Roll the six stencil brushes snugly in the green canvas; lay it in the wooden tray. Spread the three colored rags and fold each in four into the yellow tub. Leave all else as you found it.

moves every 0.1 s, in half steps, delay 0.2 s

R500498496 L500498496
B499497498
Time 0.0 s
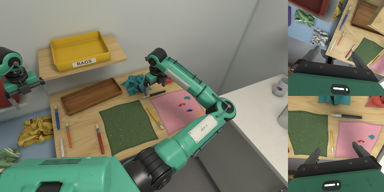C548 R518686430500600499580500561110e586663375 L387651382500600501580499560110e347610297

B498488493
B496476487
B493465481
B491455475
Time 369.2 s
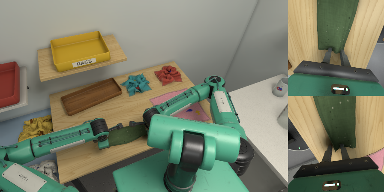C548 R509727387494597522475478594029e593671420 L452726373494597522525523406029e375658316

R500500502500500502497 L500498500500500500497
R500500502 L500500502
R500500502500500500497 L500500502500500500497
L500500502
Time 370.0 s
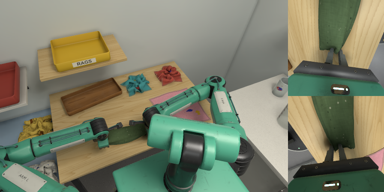C548 R509727388494598521475478594017e594671420 L451726374494597522525523406017e375658316

R500500500500500500497 L500498500500500500497
L500498498
R500498498500500500497 L502498498500500502497
R502498498
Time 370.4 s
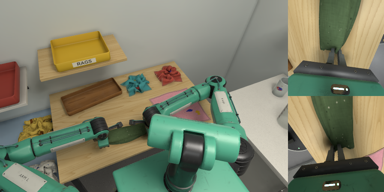C548 R509727389494598521475478594011e594671420 L451726375494597522525523406011e375658316

L502500498500500500497
hold
R500498498502500500497 L500498498
hold
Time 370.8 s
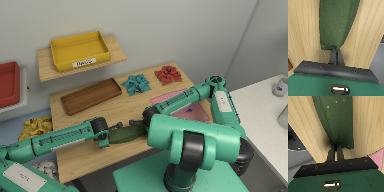C548 R509727389494598521475478594008e594671420 L451726375494597522525523406004e376658316

R502498498500500500500
L502498500500500500490
hold
hold
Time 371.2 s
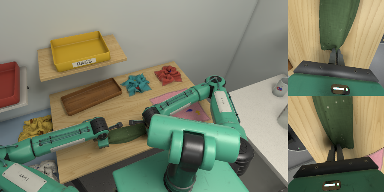C548 R509727389494597522475477594007e594671420 L451726374494597522525523406004e376658316

hold
R502496498 L500496498
R502492498 L502492498
R500488498 L502490498
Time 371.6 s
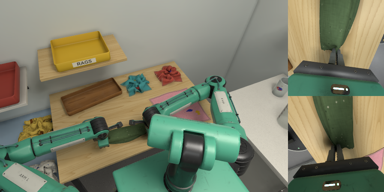C548 R509727389494597522475478594007e594671420 L451726375494597522525523406003e376658316

R500488500 L502488498
R502486500 L500486498
R502488498 L500486498
R502490498 L502490498
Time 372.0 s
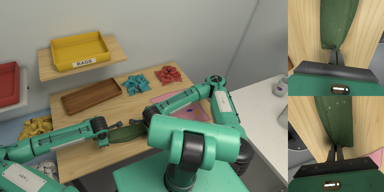C548 R509725389494597522475478594007e594670421 L451724375494597522525523406003e375657316

R500492498 L502492498
hold
hold
hold
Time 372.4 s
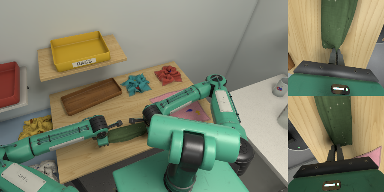C548 R509723389494597522475478594007e594669421 L451722374494597522525523406003e375656316

R502494500 L500494500
R502490502 L500490502502500500500
R500488504502500500500 L500486504
R500486504 L500486504502498502500
R500484504502500502500 L498486506
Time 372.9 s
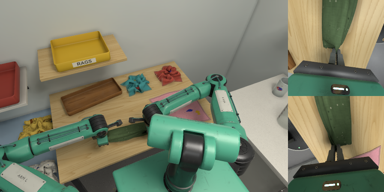C548 R509722389494597522475478594007e594668421 L451721375494597522525523406003e375656315

R500484506 L498484506502500500500
R500484508502500500500 L498484506
R498484508504500500500 L498484506504500502500
R498486506504500502500 L498484508504500502500
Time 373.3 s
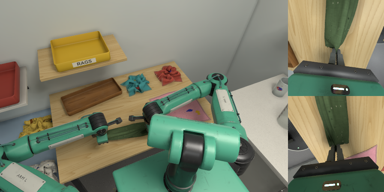C548 R509719390493597523475476594007e594666421 L451718376493597523526524406003e375654316

R498486506504500502500 L500484508e500488502
R500486508 L498484508504500500500e500488498
R500484508502500500500 L498486506504500502500
R500484506504500502500 L498486504504500502500
